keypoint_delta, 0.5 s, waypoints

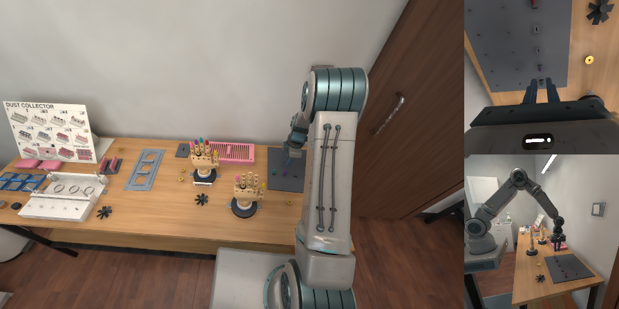R 257 671 546, -1 100 -1, -11 -1 -99, 18. Base. Camera 785, 0 75 66, 100 0 0

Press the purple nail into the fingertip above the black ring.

R504542501500501503500501503 B500500500
